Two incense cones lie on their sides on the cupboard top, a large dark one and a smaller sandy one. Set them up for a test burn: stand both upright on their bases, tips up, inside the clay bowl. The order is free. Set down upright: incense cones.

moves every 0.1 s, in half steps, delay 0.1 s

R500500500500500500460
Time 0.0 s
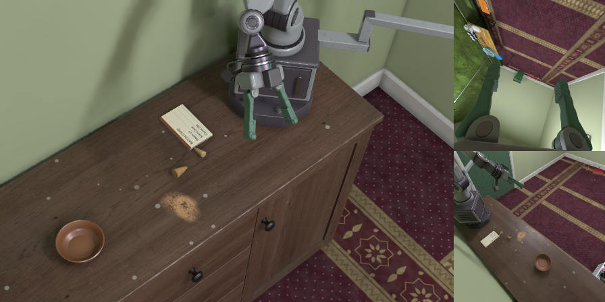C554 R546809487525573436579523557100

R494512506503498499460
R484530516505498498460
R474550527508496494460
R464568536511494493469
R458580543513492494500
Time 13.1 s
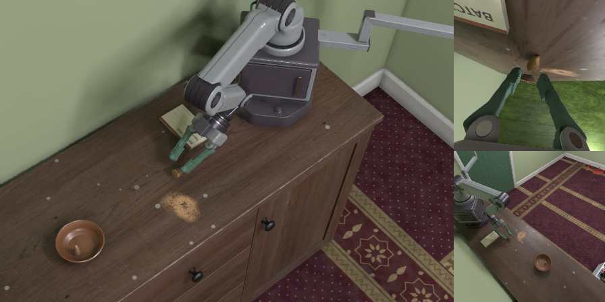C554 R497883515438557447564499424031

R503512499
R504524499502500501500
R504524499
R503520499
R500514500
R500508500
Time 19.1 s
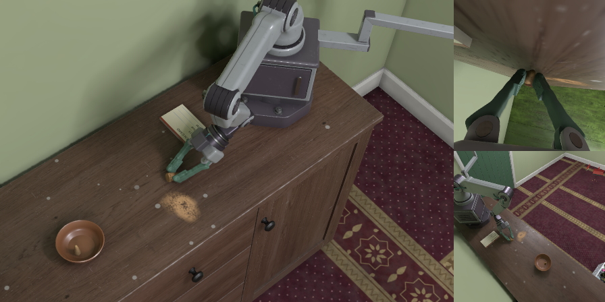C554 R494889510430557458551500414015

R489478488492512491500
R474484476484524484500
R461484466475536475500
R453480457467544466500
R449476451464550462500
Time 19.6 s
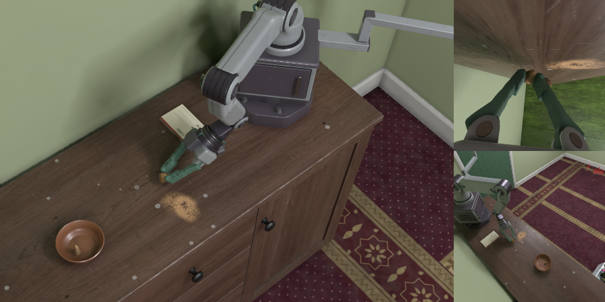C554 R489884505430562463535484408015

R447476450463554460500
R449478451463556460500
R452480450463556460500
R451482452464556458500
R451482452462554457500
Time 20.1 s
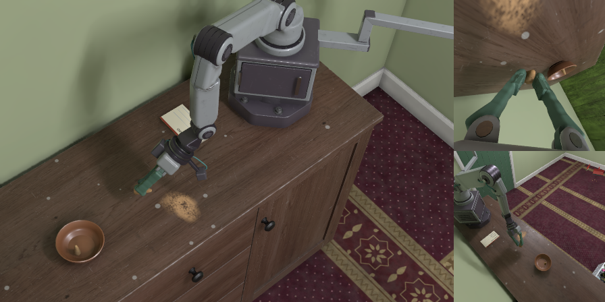C554 R475877491440575472474449418015

R452484450460552457500
R452486450458552456500
R452488450457550452500
R450492449458548450500
R447500446460548450500
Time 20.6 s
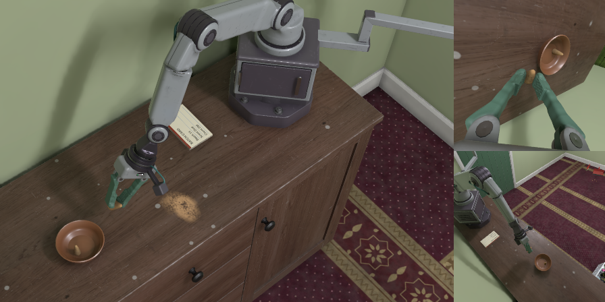C554 R461873478461586466420450466015

R445508443460546450500
R452516450463542454500
R459520459469536462500
R469518468476528471500
R480514478482520479500
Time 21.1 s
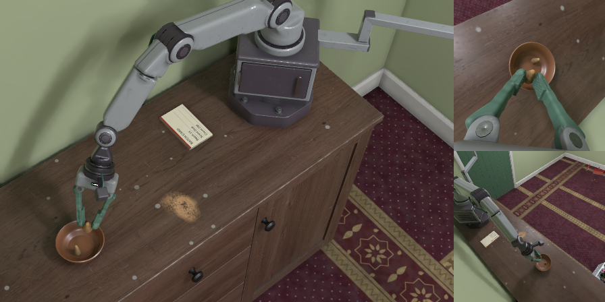C554 R448875464482583448402489516015

R491508490491510490500
hold
R501502498500500500500
hold
hold
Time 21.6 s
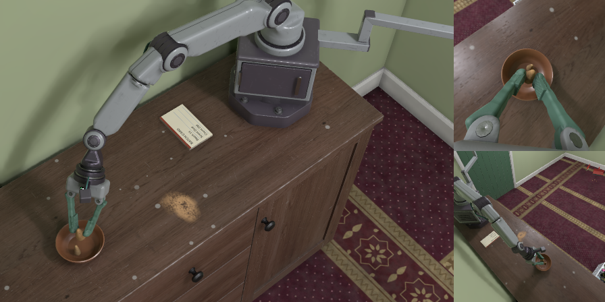C554 R445877462485580442403500525015

R499508502
R499516502
R499524502500502500500
R501526503
R501522503
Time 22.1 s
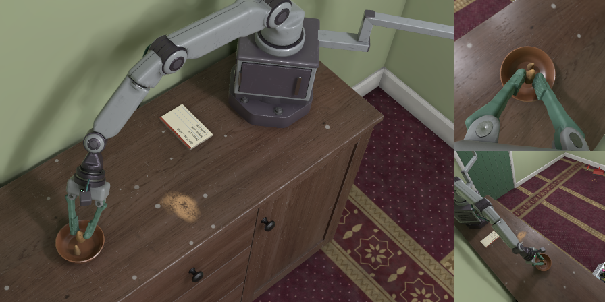C554 R445880462485581443403500526015

R500518500
R500514500
R500510500
R500504500
R500504500
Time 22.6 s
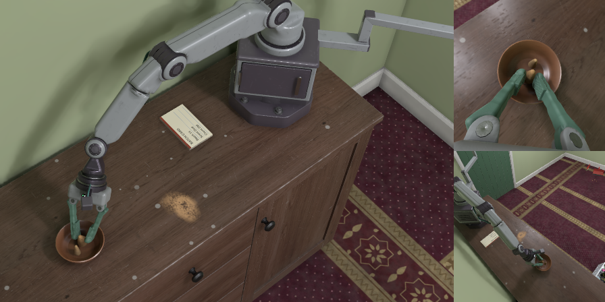C554 R445885462485580443403500526015

hold
hold
hold
R500500500500500500512
hold
hold
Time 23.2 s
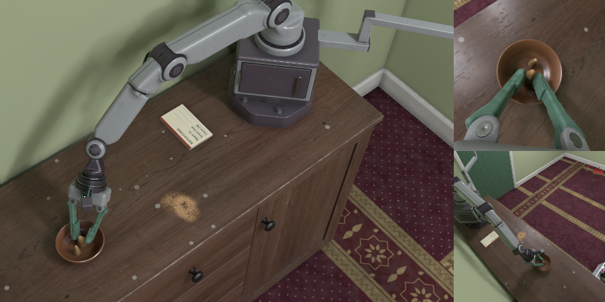C554 R445885462485580443403500526015

hold
R500496500
R501490503
R501480504
R500466506
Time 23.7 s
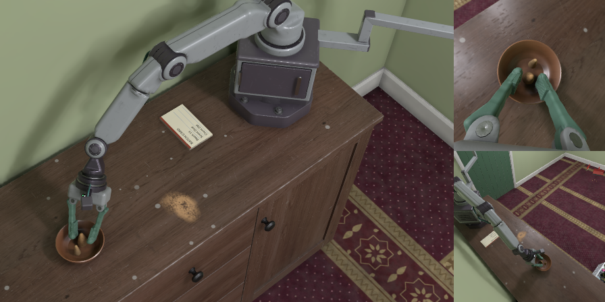C554 R445884462485580443403500526027

R502458511
R505452516
R508446526
R509440535
R509444535501500498533
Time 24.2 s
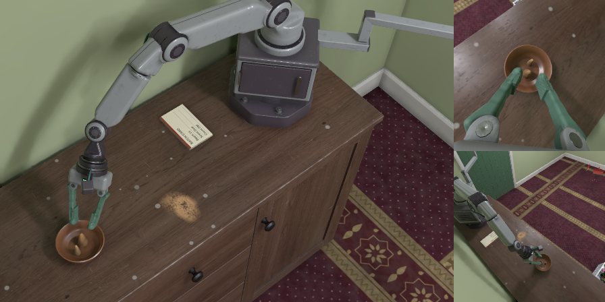C554 R446872466484580443403500526027

R509456529
R506474519
R501490509
hold
hold
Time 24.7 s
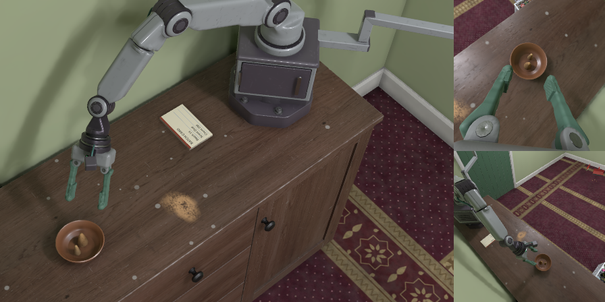C554 R448862473485581443403500526060

hold
hold
hold
hold
hold
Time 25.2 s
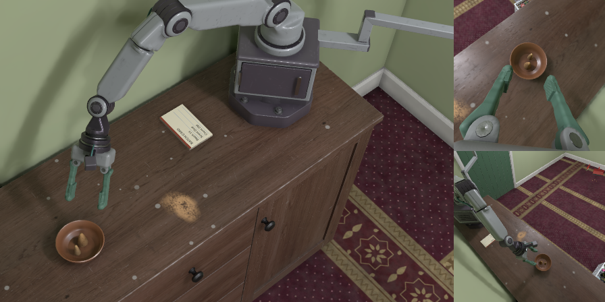C554 R448862473485581443403501526060

hold
hold
hold
hold
hold
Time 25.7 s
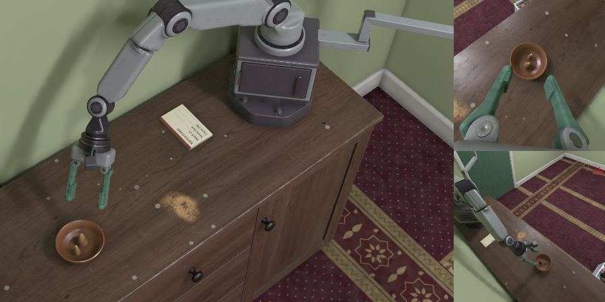C554 R448862473485581443403501526060

done
